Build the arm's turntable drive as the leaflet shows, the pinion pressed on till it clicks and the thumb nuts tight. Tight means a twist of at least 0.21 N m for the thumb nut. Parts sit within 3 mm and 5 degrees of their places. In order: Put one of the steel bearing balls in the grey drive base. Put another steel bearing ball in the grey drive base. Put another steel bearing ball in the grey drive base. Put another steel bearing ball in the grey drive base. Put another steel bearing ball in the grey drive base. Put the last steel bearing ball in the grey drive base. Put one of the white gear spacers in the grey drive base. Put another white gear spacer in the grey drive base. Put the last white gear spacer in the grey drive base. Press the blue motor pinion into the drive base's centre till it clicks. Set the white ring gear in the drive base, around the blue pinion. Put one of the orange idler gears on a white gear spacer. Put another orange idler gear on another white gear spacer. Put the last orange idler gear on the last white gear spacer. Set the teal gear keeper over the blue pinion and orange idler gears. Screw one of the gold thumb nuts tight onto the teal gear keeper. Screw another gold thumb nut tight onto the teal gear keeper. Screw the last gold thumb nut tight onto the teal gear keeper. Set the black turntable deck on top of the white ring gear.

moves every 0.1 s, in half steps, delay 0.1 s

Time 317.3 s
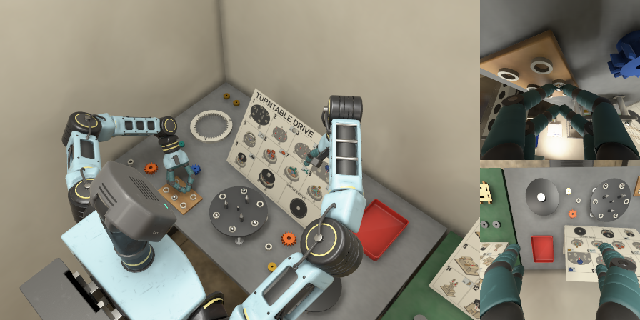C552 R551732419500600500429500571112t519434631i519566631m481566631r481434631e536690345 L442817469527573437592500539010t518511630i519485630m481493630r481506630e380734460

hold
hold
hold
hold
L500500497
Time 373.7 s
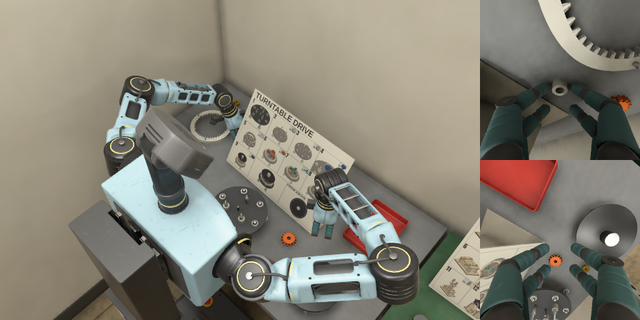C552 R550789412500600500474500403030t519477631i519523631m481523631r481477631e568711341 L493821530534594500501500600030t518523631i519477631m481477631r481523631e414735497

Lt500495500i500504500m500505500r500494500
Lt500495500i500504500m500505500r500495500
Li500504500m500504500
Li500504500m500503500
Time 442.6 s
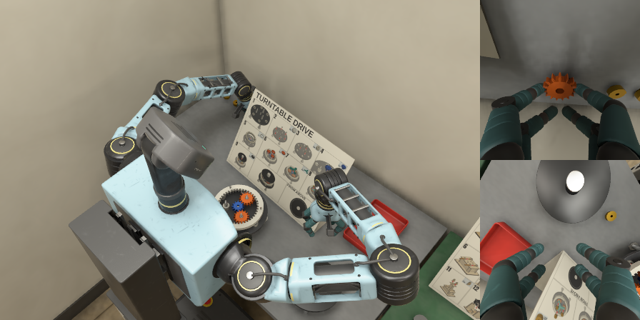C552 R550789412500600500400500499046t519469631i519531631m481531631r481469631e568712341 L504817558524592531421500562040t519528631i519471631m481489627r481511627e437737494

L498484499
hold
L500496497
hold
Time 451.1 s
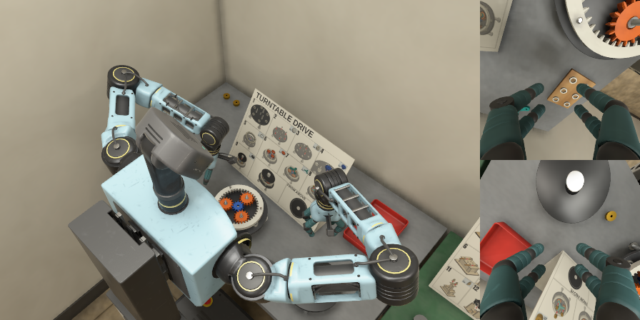C552 R550789412500600500400500499046t519469631i519531631m481531631r481469631e568712341 L458797472475597505479500402046t519531631i519469631m481469631r481531631e406724497

L421520611500494484500
L419526609501494486500
L420532608501494486500
L422536606501494486500
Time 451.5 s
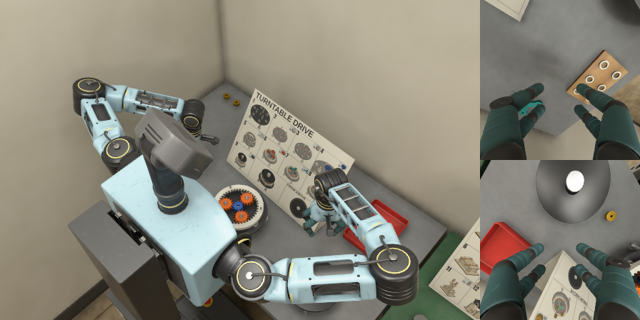C552 R549789412500600500400500499046t519469631i519531631m481531631r481469631e568712341 L444801494485599502484499401046t519531631i519469631m481469631r481531631e378728486

L423540608500494484500
L424542606500494484500
L427540600501494486500
L433538592501496488500
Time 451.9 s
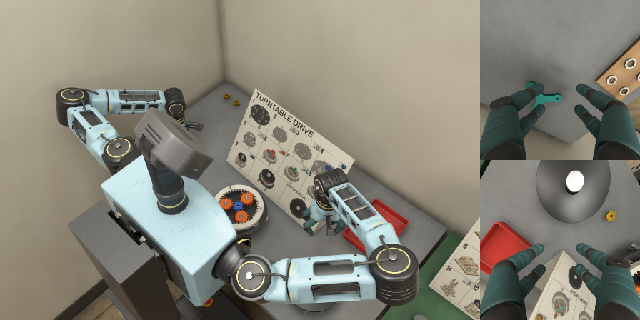C552 R549789412500600500400500499046t519469631i519531631m481531631r481469631e568712341 L433808510493600500487499401046t519531631i519469631m481469631r481531631e371729480

L444534575501496488500
L457532558502496491500
L474528536
L488524516
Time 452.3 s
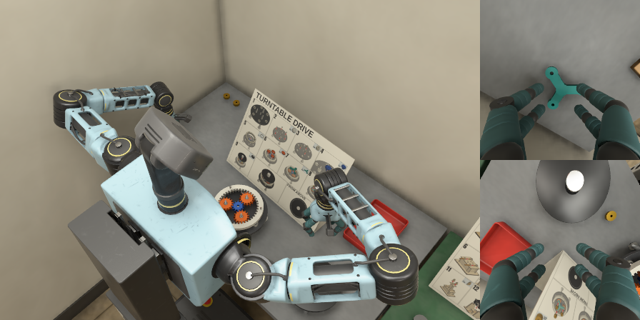C552 R549789412500600500400500499046t519469631i519531631m481531631r481469631e568712341 L425814522499600499489499401046t519531631i519469631m481469631r481531631e370729479

hold
L500506500
hold
hold
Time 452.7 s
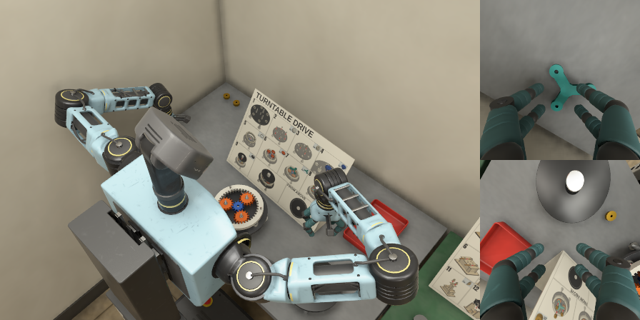C552 R549789412500600500400500499046t519469631i519531631m481531631r481469631e568712341 L424816524500600500490500401046t519531631i519469631m481469631r481531631e370729479

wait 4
L500498497
L501498496
hold
hold
hold
L501504496t500495500i500505500m500505500r500495500
L501510496
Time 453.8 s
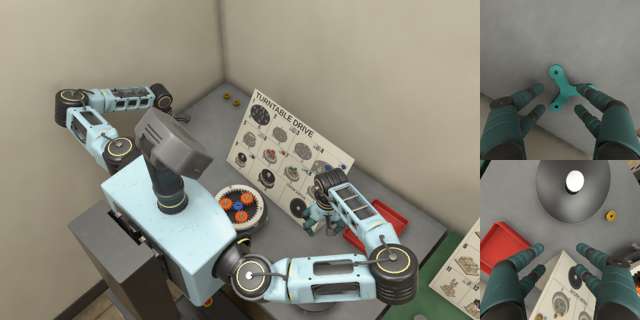C552 R549789412500600500400500499046t519469631i519531631m481531631r481469631e568712341 L424816524500600500490500401046t519531631i519469631m481469631r481531631e370729479

L502520494t500495500i500505500m500505500r500495500
L502526494501498498500t500498500i500502500m500502500r500499500
L502526494t500492498i500512497m500512497r500488497
L501520496t500498500i500503500m500503500r500497500
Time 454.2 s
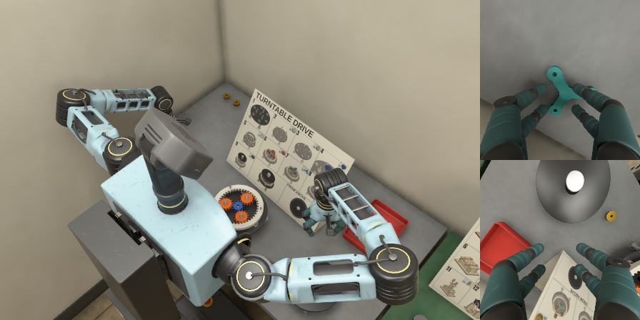C552 R549789412500600500400500499046t519469631i519531631m481531631r481469631e568712341 L424819523500600500490500401036t519526631i519474631m481474631r481526631e371729480

L500514497500500500500t500491497i500514496m500514496r500486496
L500508497t500502501i500497501m500497501r500503501
L500504497
Li500493502m500493502r500507502
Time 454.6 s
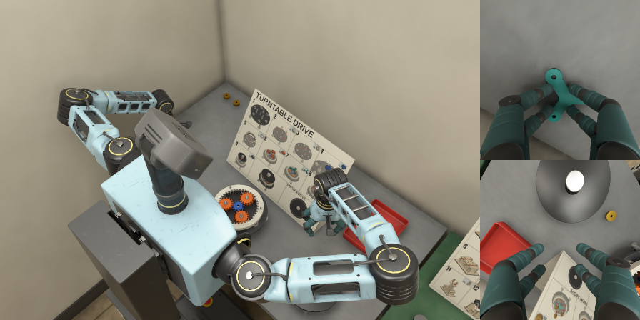C552 R549789412500600500400500499046t519469631i519531631m481531631r481469631e568712341 L425823523500600500490500400024t519521630i519481630m481481630r481519630e372730481

Lr500504501
Lm500499500r500501500
Li500500501
Li500500501
Lt500496500i500505500m500504500r500496500
Li500506500
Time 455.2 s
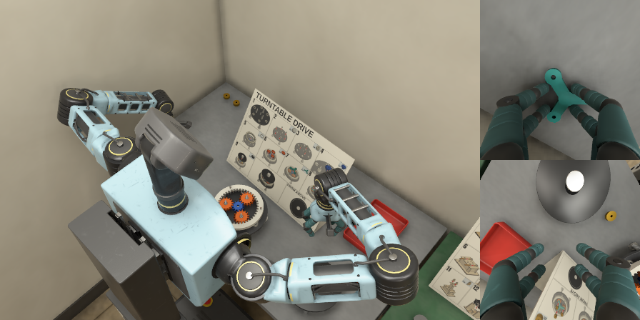C552 R549789412500600500400500499046t519469631i519531631m481531631r481469631e568712341 L425823523500600500490500400030t519523631i519477632m481477631r481523631e372730481

Lt500495500m500504500r500496500
Lt500495500i500506499m500504500r500496500
Lt500495500i500506499m500504500r500496500
Lt500501500i500501500m500499500r500496500
Lt500499500i500502500m500501500r500499500
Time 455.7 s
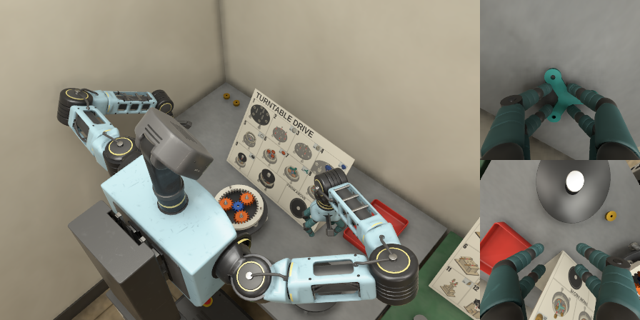C552 R549789412500600500400500499046t519469631i519531631m481531631r481469631e568712341 L425823523500600500490500400021t519517631i519481632m481481631r481518631e372730481

Lt500491497i500514495m500514496r500488496
Lt500483493i500525489m500526489r500477490
Lt500478490i500532483m500531484r500470484
hold
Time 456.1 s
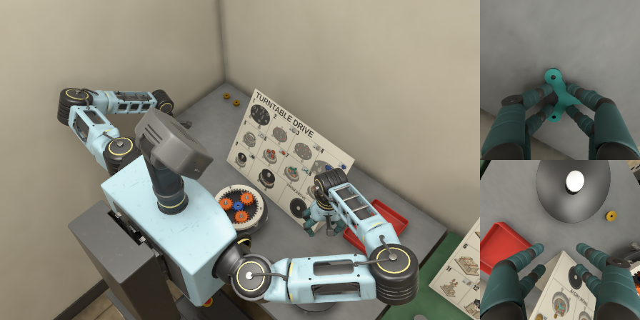C552 R550789412500600500400500499046t519469631i519531631m481531631r481469631e568712341 L425823523500600500490500400016t519515630i519483631m481483631r481516631e372730481

Lt500484493i500526487m500524487r500475487
Li500524487m500523488
Lt499485493i500525486m500524487r500476487
L498504499
L498502499
L498498499
L498492499
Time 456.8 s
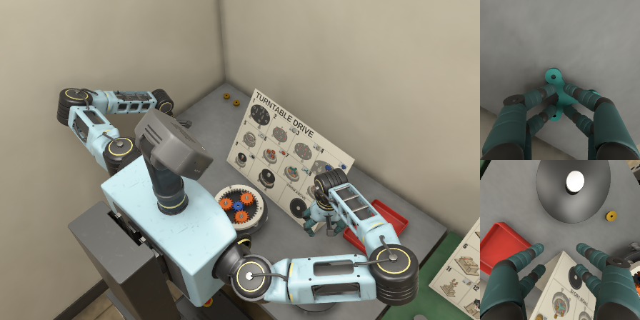C552 R550789412500600500400500499046t519469631i519531631m481531631r481469631e568712341 L425822523500600500490500400009t519512629i519487629m481487629r481513629e372729481

L498484499
L500474497
L500470497t499484492i500526486r500475486
L501470498
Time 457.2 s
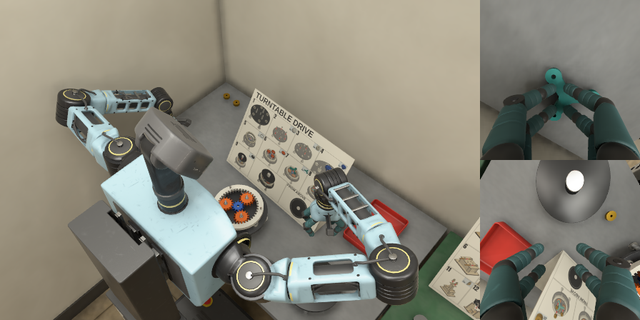C552 R549789412500600500400500499046t519469631i519531631m481531631r481469631e568712341 L424819523500600500490500400009t519512629i519487629m481487629r481513630e371729480

L500478497
L500486497
hold
hold
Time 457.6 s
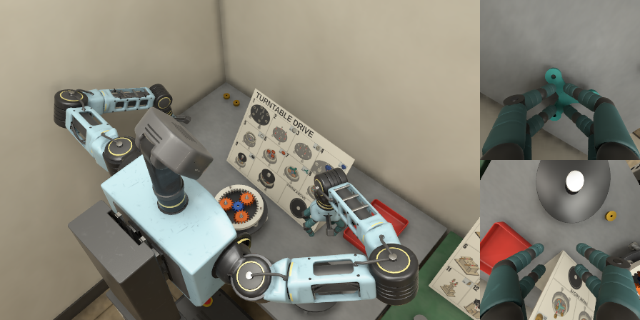C552 R549789412500600500400500499046t519469631i519531631m481531631r481469631e568712341 L424816523500600500490500400009t520512629i519487630m481487629r481513630e370729479

hold
L507496491
L515492481500498500500
L531482463500494500500
L545474446500492500500
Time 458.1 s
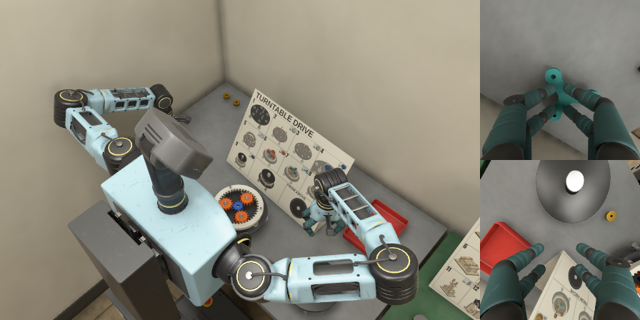C552 R549789412500600500400500499046t519469631i519531631m481531631r481469631e568712341 L425815522500600500491500400009t520512629i519487630m481487629r481513630e370729479

L561466426500490500500
L572460412500488500500
L577458405500488500500
L581458403498488499500
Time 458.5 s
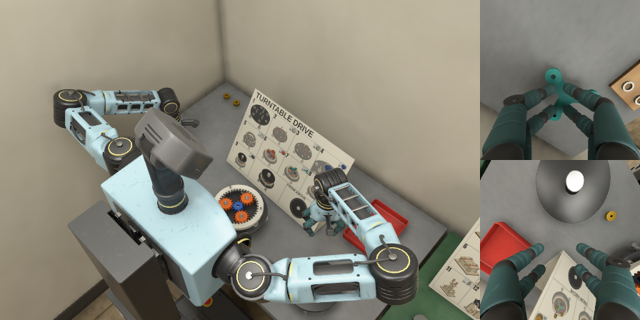C552 R549789412500600500400500499046t519469631i519531631m481531631r481469631e568712341 L434810511500600501496501400009t520512629i519487630m481487629r481513630e370729479

L581458403498488499500
L581456401498486499500
L581456401497486500500
L581456401497486500500e569492552
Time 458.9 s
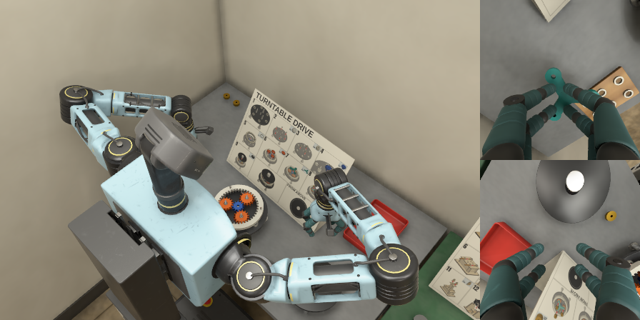C552 R550789412500600500400500499046t519469631i519531631m481531631r481469631e568712341 L448803494500600501504501400009t520512629i519487630m481487629r481513630e375728483

L581458401498488499500e583488553
L581462401500488500500e595484554
L582468399500488500500e612486552
L582474399498486499500e625488545
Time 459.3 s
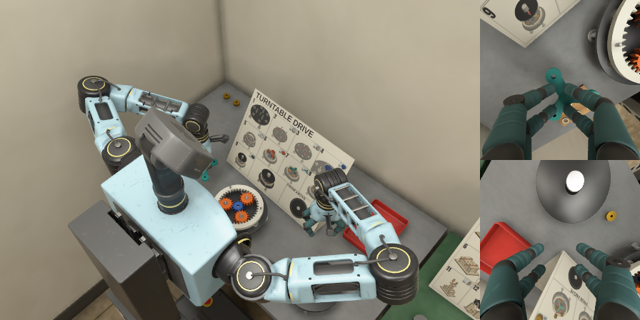C552 R550789412500600500400500499046t519469631i519531631m481531631r481469631e568712341 L461796477500600501511501401009t520512629i519487630m481487629r481513630e388727491

L585480399498486499500e637488536
L585488399498486499500e645492525
L580494405498488499500e640498513
L572498412498490499500e628500502
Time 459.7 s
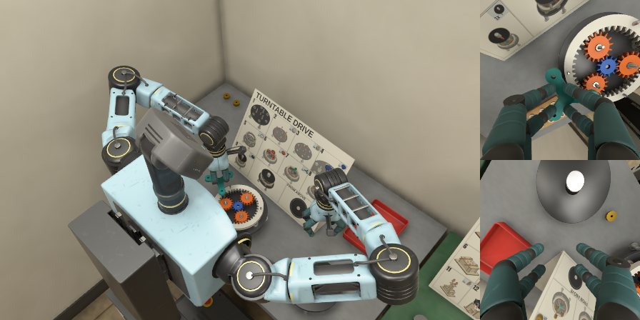C552 R550789412500600500400500499046t519469631i519531631m481531631r481469631e568712341 L475793460499600501519501402009t520512629i519487630m481487629r481513630e410725498

L558502426498492499500
L544506443498492499500
L527512465
L514516483
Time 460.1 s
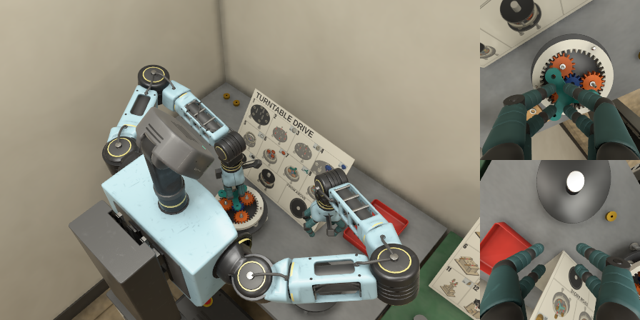C552 R550789411500600500400500499046t519469631i519531631m481531631r481469631e568711341 L486793446499600501525501403009t520512629i519487630m481487629r481513630e432725496

hold
L498506499
hold
hold
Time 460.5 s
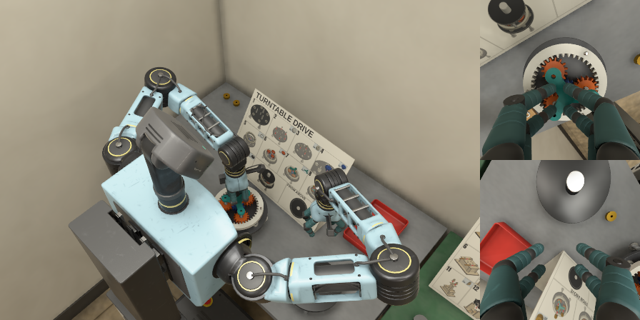C552 R550789412500600500400500499046t519469631i519531631m481531631r481469631e568711341 L487795445499600500526500403009t520512629i519487630m481487629r481513630e433726496

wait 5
L497500500
hold
hold
hold
L497504500
L497508500
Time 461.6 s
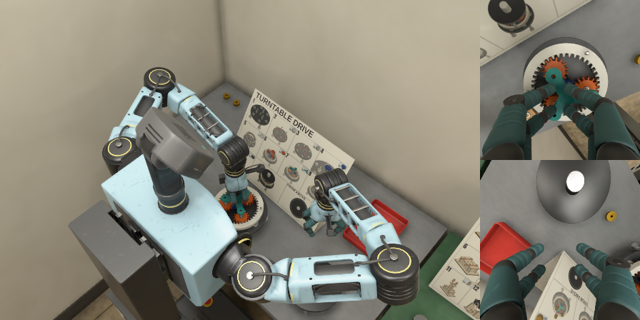C552 R550789412500600500400500499046t519469631i519531631m481531631r481469631e568711341 L487795445499600500526500403009t520512629i519487630m481487629r481513630e433727496

L497512500
L498512499
L498510499
L498508499
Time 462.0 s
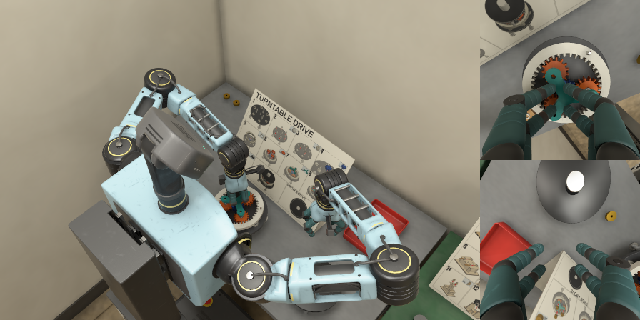C552 R550789412500600500400500499046t519469631i519531631m481531631r481469631e568711341 L487797445499600500526500403009t520512629i519487630m481487629r481513630e433728496

L498508499
L497510500
L497512500
L497514500
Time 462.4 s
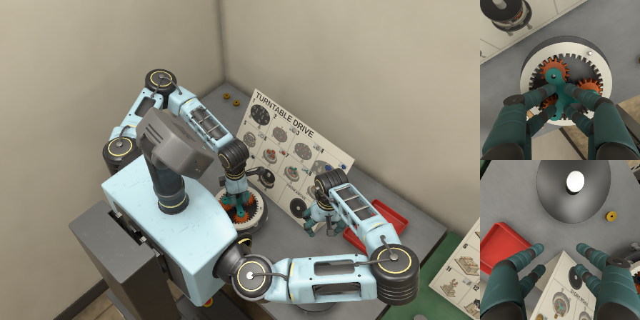C552 R550789411500600500400500499046t519469631i519531631m481531631r481469631e568711341 L487799445499600500526500403009t520512629i519487630m481487629r481513630e433728496

L497514500
L497512500
L497508500
hold
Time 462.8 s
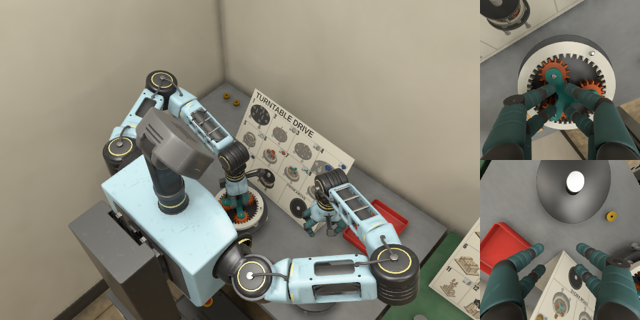C552 R550789411500600500400500499046t519469631i519531631m481531631r481469631e568711341 L487801445499600500526500403009t520512629i519487630m481487629r481513630e433729496

hold
R505498491
R512498479 Lt499490495i500518491m500517491r500482491
R523498457 L497500500t499501500i500503498m500503498r500497498
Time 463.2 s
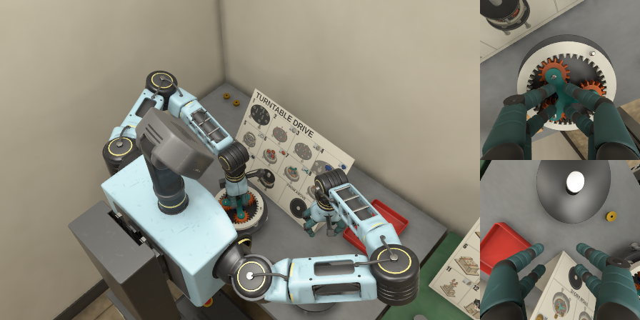C552 R550789411500600500400500499046t519469631i519531631m481531631r481469631e568711341 L487801445500600500526500403009t520512629i519487630m481487629r481513630e433730496

R537500437 L497498500t499509501i500492501m500492501r500508501
R546498419 L498490499t499511502i500490502m500489502r500510502
R549498411 L498480499t499511502i500489502r500511502
R545498416 L498462499t500505501i500495501r500506501
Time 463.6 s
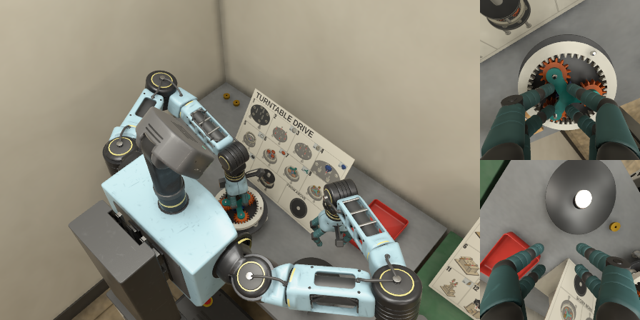C552 R555789402500600500400500499046t519469631i519531631m481531631r481469631e567715329 L487801445499600500526500403021t519519630i519482630m481482630r481518630e433729496

R537500430 L498450499t500501500m500498500r500501500
R528500451 L498444499t500499500
R518500468 L497448500e498472499
R508498483 L497458500t500499500e497474500
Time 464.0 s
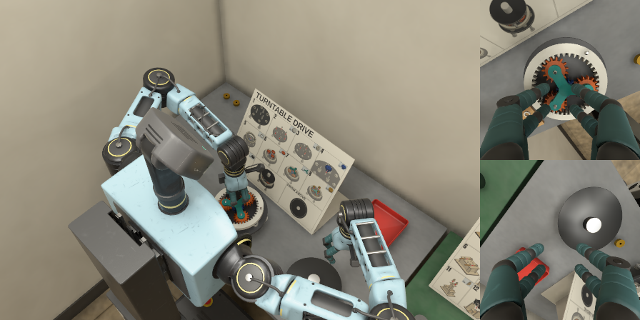C552 R562789389499600501400499499046t519469631i519531631m481531631r481469631e562720314 L487793445500600500526500403030t519524631i519477631m481477631r481523631e432726496

L497472500
R500498497 L498484499
hold
hold
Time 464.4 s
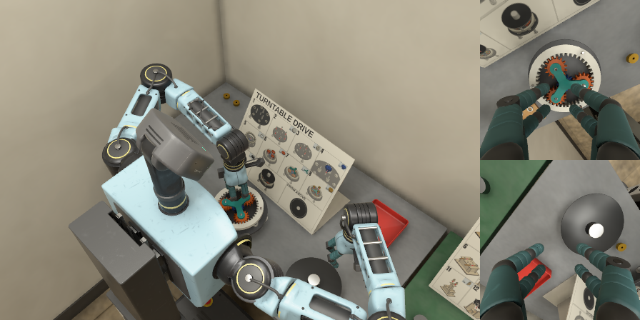C552 R563789387500600500400500499046t519469631i519531631m481531631r481469631e561722312 L487788445500600500526500403029t518523631i519477631m481477631r481523631e432723496

hold
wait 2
R496498502
hold
hold
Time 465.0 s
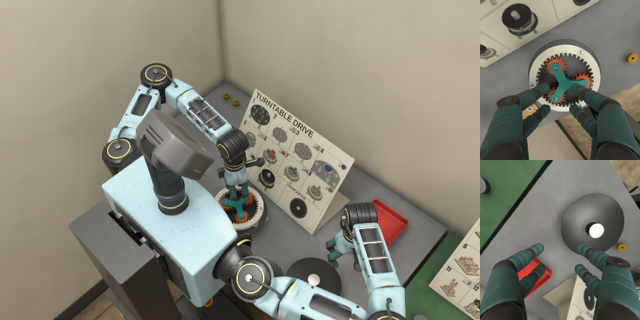C552 R563789387500600500400500499046t519469631i519531631m481531631r481469631e561722312 L487788445499600500526500403029t518523631i519477631m481477631r481523631e432723496

hold
hold
B502503500
B509512500
R496498502 B518525500
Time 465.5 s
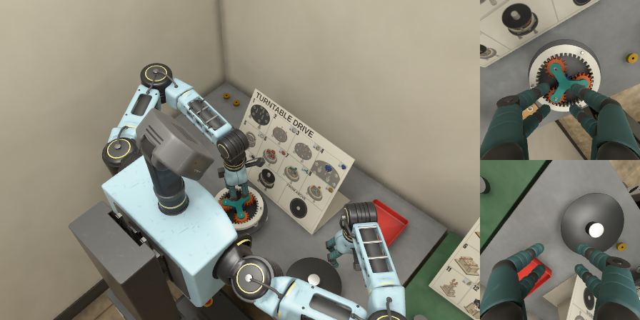C552 R563789388500600500400500499046t519469631i519531631m481531631r481469631e561722313 L487787445499600500526500403029t518523631i519477631m481477631r481523631e432723497

B526537501
B530543501
B531544501
B529540501
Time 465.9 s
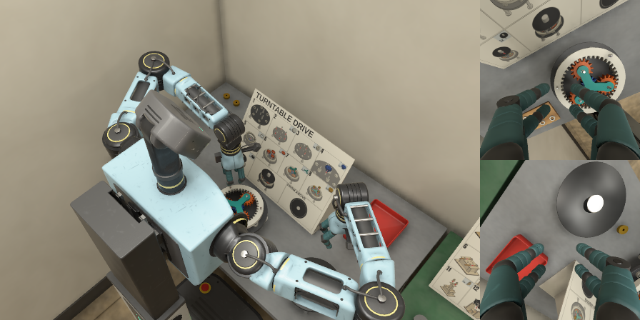C552 R560789405500600500400500499046t519469631i519531631m481531631r481469631e558722330 L484788463499600500526500403029t518523631i519477631m481477631r481523631e428723514

R500500490 B523532500
B514521500
hold
hold
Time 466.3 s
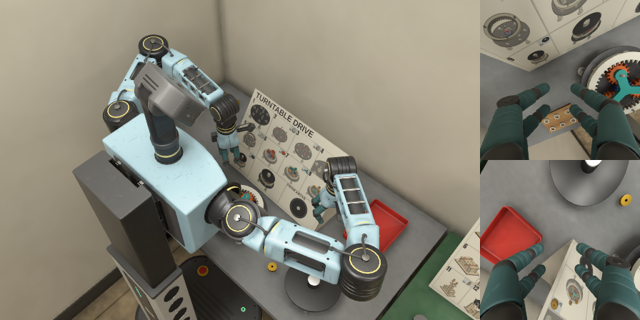C552 R557789423500600499400500499046t519469631i519531631m481531631r481469631e554722347 L480788481500600500526500404029t518523631i519477631m481477631r481523631e425723531

hold
hold
hold
hold
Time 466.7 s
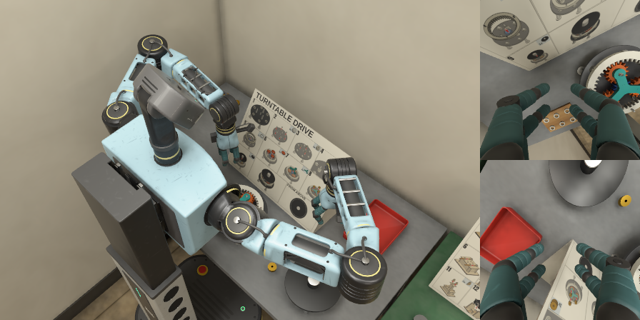C552 R557789422500600500400500499046t519469631i519531631m481531631r481469631e555722347 L481787479499600500526500404029t518523631i519477631m481477631r481523631e425723530

hold
L497498498
hold
hold
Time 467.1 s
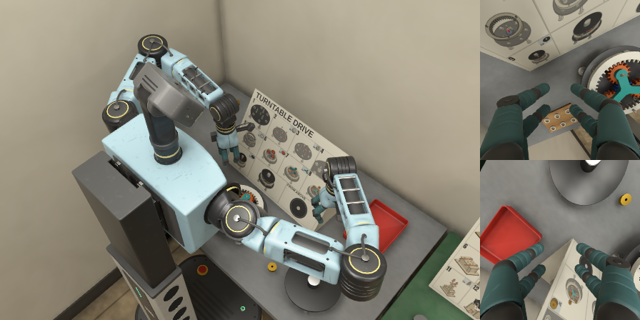C552 R557789422500600500400500499046t519469631i519531631m481531631r481469631e555722347 L481788479499600500526500404029t518523631i519477631m481477631r481523631e425723531

hold
hold
L497488500500498500500t500503500i500497500m500497500r500503500
L498474499500494500500
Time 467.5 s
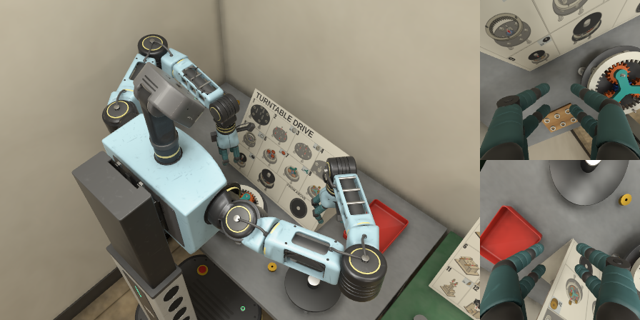C552 R557789422500600500400500499046t519469631i519531631m481531631r481469631e555722347 L481787479499600500526500404029t518523631i519477631m481477631r481523631e425723531

L499448502500488500500
L501424506500482500500
L509402515500476500500
L516388525500470500500
